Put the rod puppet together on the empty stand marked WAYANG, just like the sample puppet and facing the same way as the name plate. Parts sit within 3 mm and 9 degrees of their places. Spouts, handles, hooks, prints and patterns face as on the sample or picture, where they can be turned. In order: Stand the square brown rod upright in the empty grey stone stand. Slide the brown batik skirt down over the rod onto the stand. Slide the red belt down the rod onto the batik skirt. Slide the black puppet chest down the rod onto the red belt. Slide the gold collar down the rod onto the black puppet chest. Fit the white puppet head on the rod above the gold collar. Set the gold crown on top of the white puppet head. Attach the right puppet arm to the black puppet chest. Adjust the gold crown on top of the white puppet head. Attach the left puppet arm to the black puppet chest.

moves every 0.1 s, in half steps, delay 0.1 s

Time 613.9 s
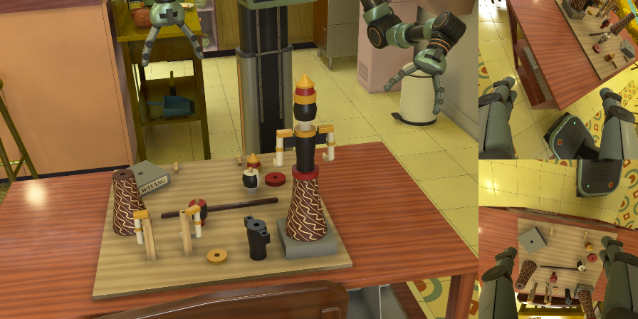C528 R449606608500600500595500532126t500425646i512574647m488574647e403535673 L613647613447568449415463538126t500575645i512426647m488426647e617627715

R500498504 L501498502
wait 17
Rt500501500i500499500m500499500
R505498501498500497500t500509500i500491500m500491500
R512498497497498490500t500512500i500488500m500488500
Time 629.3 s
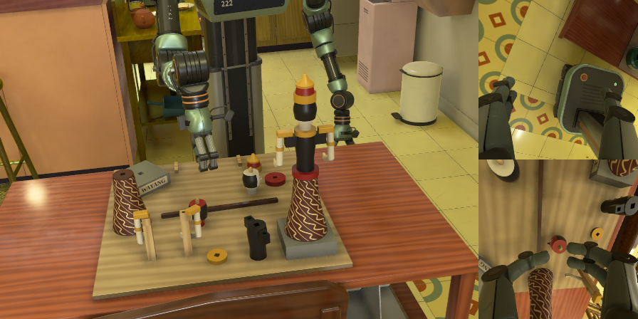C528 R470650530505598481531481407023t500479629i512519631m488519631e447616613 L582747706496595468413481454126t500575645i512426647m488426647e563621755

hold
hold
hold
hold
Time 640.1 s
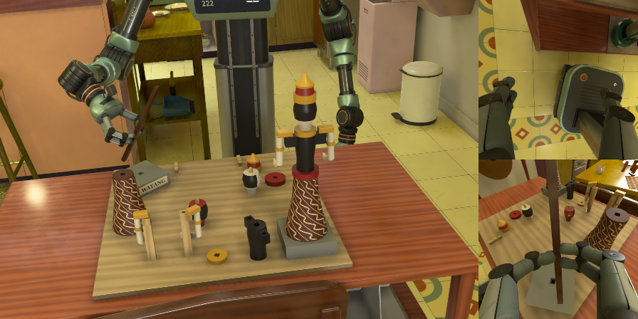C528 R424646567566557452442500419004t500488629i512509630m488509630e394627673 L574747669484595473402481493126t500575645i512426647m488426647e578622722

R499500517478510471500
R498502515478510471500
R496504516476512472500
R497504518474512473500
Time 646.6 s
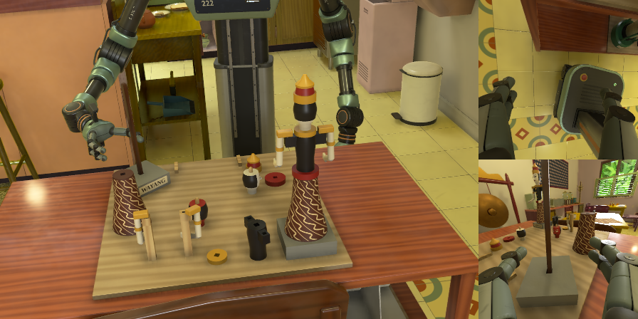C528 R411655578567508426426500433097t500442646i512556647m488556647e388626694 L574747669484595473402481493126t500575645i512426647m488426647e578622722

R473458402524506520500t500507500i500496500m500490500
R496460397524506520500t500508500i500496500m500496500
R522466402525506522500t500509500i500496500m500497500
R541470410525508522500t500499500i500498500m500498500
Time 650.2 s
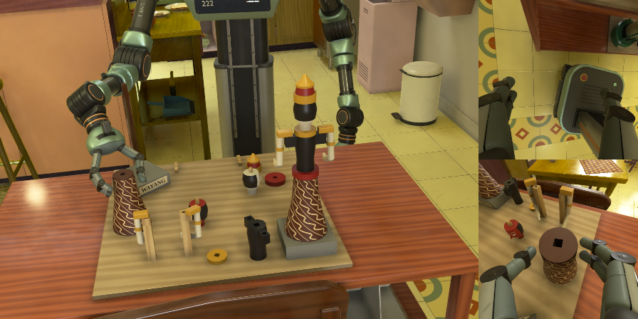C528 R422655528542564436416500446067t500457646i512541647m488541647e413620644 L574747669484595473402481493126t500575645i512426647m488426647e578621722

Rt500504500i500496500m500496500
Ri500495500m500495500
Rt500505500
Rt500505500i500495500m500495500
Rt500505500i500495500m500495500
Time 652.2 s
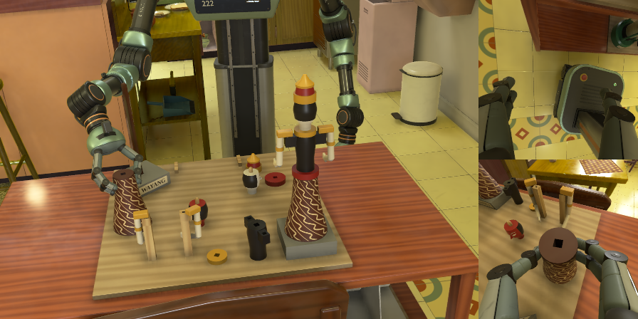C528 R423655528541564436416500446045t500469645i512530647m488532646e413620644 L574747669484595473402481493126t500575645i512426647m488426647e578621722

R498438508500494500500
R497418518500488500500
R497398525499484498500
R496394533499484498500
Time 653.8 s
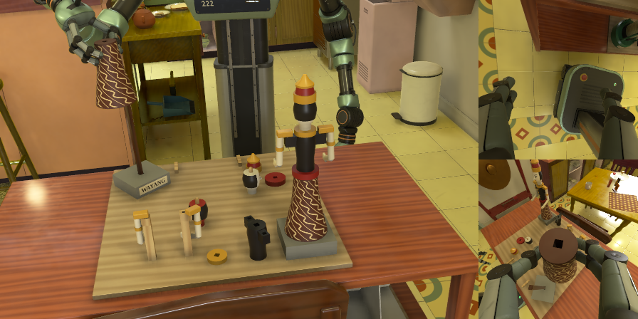C528 R420583548562565455441500419044t500469645i512530647m488532646e395597632 L574747669484595473402481493126t500575645i512426647m488426647e578621722

R499478510
hold
hold
hold
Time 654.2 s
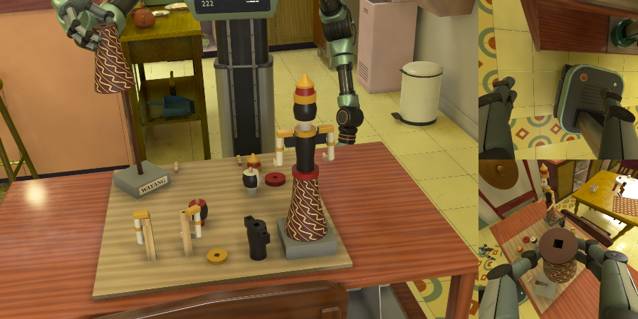C528 R420575550564565459446500416044t500469645i512530647m488532646e395593630 L574747669484595473402481493126t500575645i512426647m488426647e578621722

hold
hold
hold
R502496503
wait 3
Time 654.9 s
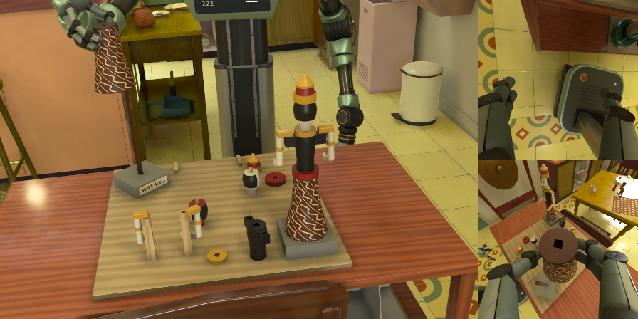C528 R420575550564565459445500416044t500469645i512530647m488532646e395593630 L574747669484595473402481493126t500575645i512426647m488426647e578621722

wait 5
R501496518
R500498535
R500498558498500501500
R501498574499500503500
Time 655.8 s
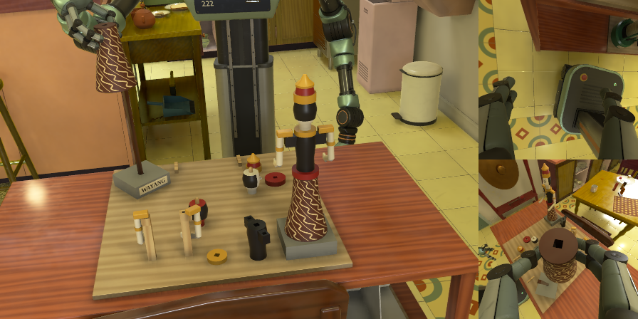C528 R421575553564565459445500416044t500469645i512530647m488532646e393595632 L574747669484595473402481493126t500575645i512426647m488426647e578621722

R502500576
R502502564501500502500
R502508546
R502514527
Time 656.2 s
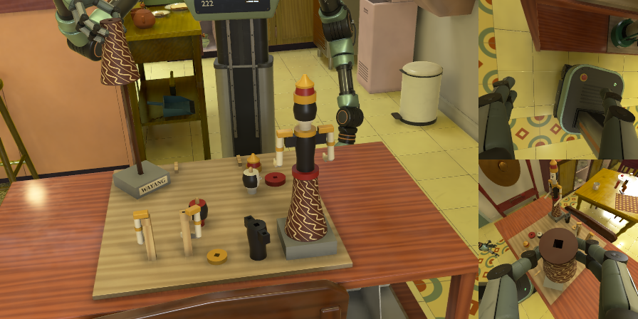C528 R421576566563565458445499416044t500469645i512530647m488532646e386600641 L574747669484595473402481493126t500575645i512426647m488426647e578621722

R503518512
R500516504
R499510503
R499510503
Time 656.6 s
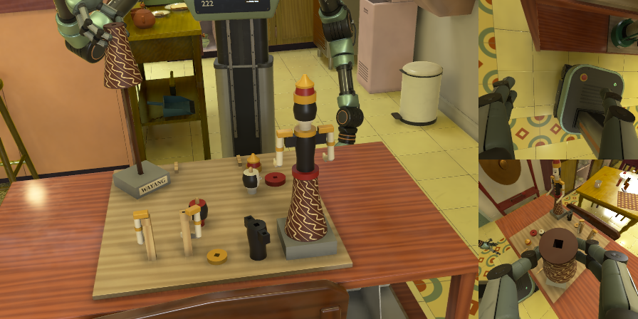C528 R421580570563566458445499416044t500469645i512530647m488532646e383602645 L574747669484595473402481493126t500575645i512426647m488426647e578622722

hold
hold
hold
R501502513
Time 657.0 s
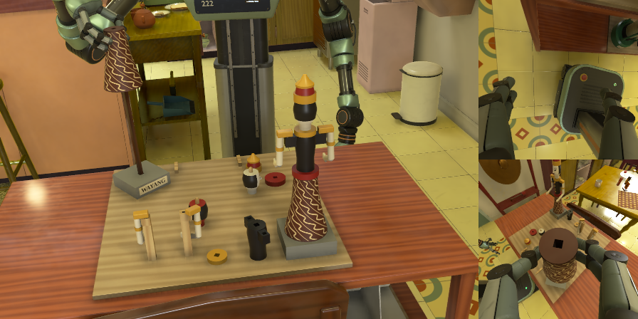C528 R421582570563566458445499416044t500469645i512530647m488532646e383603646 L574747669484595473402481493126t500575645i512426647m488426647e578621722

R502510522
R500516528
R500518528
R501526521
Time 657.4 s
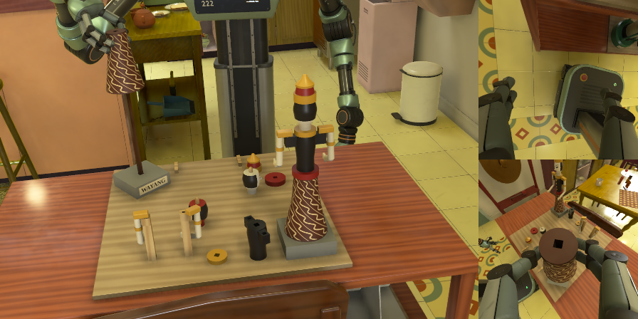C528 R421585574563566458445499416044t500469645i512530647m488532646e380604651 L574747669484595473402481493126t500575645i512426647m488426647e578621722

R500538512
R501562506
R502582503
R500594504
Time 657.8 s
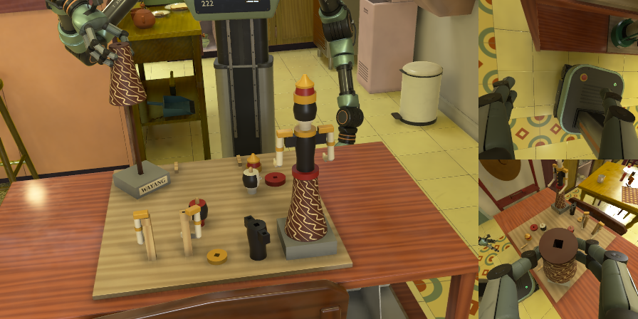C528 R421595575563566458445500416044t500469645i512530647m488532646e378608658 L574747669484595473402481493126t500575645i512426647m488426647e578622722

R500596504
R500600504
R501600502
R501598502
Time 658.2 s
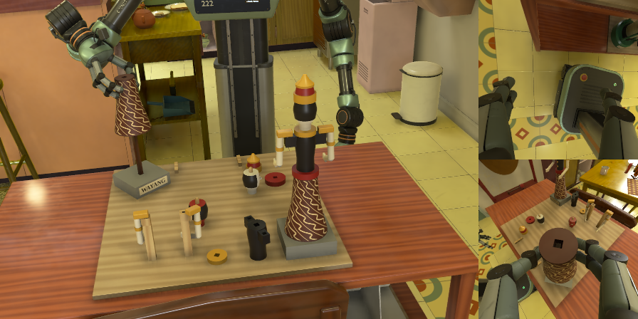C528 R421616576563566458445500416044t500469645i512530647m488532646e380615668 L574747669484595473402481493126t500575645i512426647m488426647e578622722

R501598502
R500594504
R500588504
R500564504
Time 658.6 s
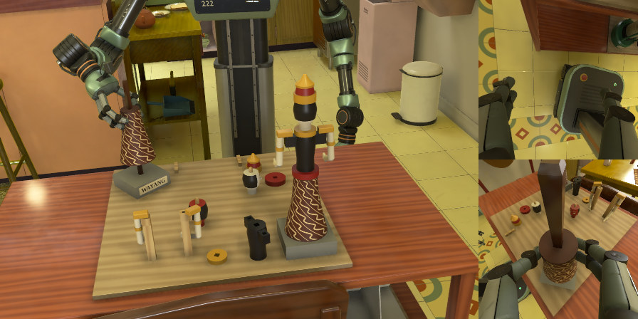C528 R421634576563566459445500416044t500469645i512530647m488532646e386622675 L574747669484595473402481493126t500575645i512426647m488426647e578622722

R501544502
R501526502
R501516502
R499506503
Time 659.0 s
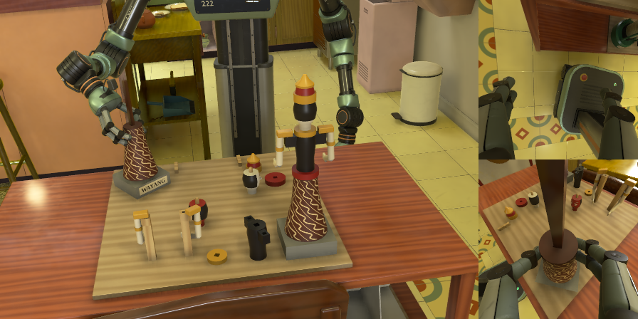C528 R421645576563566459445500416044t500469645i512530647m488532646e390625677 L574747669484595473402481493126t500575645i512426647m488426647e578622722

hold
R499500503501500502500
R499500503
hold
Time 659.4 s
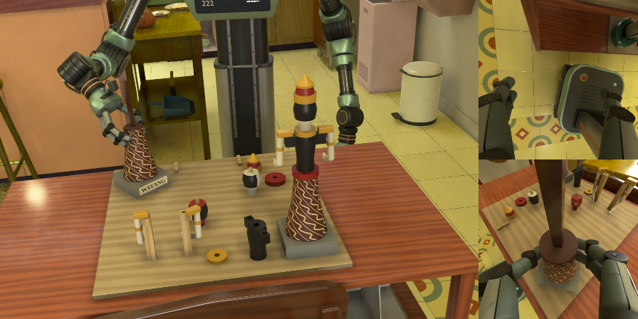C528 R421646576563566458445499416044t500469645i512530647m488532646e390625677 L574747669484595473402481493126t500575645i512426647m488426647e578622722

hold
R498498504
hold
hold
hold
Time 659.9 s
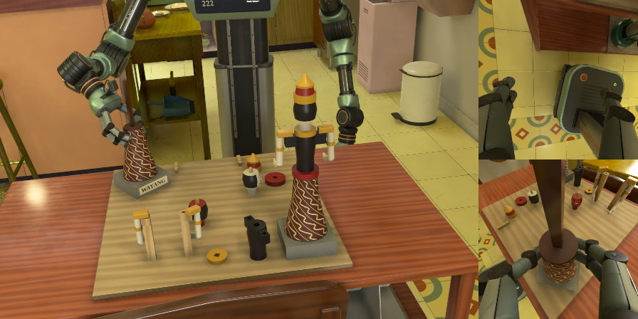C528 R421646576563566459445499416044t500469645i512530647m488532646e390625677 L574747669484595473402481493126t500575645i512426647m488426647e578622722

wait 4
Rt500520494i500483495m500483496
Rt500504500i500497500m500497500
Rt500499500i500501500m500501500
Rt500498500i500502500m500502500
Rt500497500i500503500m500503500
Rt500494500i500507500m500506500
Rt500490500i500510500m500509500
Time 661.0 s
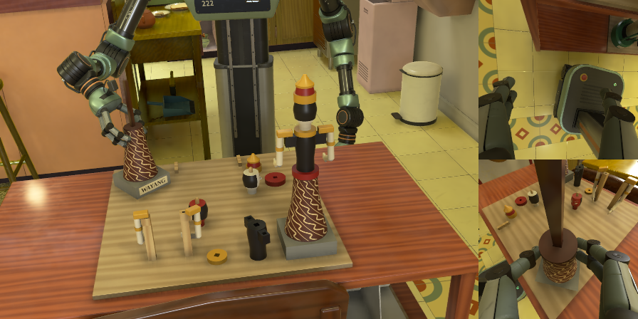C528 R421646576563566459445499416051t500466645i512533647m488535647e390625677 L574747669484595473402481493126t500575645i512426647m488426647e578622722

Rt500492500i500508500m500505500
Rt500496500
Rt500499500
hold
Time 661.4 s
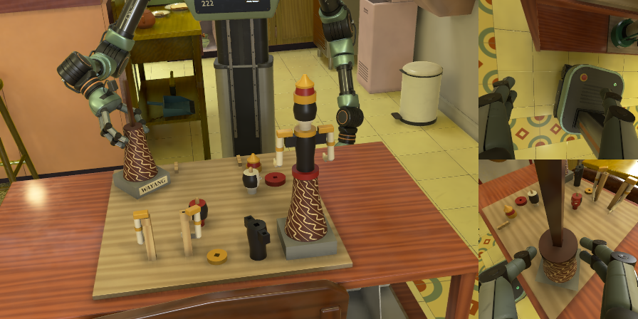C528 R421646576563566459445499416067t500458645i512541647m488541647e390625677 L574747669484595473402481493126t500575645i512426647m488426647e578622722

hold
hold
hold
R500498500
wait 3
R489490509
R477482516
R466474525500502500500
R460470527500504500500
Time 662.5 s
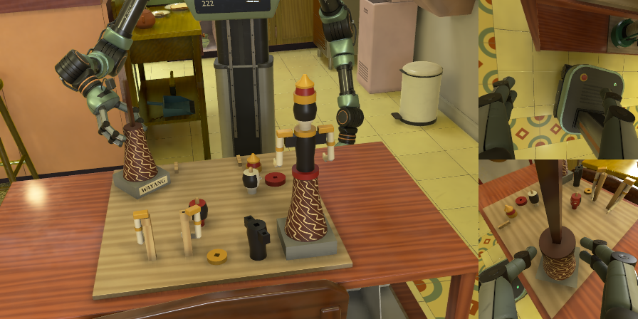C528 R420645576563566459445499416067t500458645i512542647m488541647e387624679 L574747669484595473402481493126t500575645i512426647m488426647e578622722

R453454519499510503500
R448440503500518504500
R448424480500524504500
R452416459503526505500
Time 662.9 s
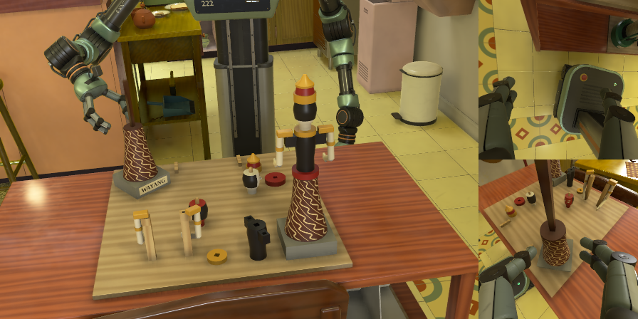C528 R409636580558567454439498420067t500458645i512542647m488541647e374614684 L574747669484595473402481493126t500575645i512426647m488426647e578622722

R459416441504526507500
R465420427505528509500
R476428418504530507500
R484434412504532507500
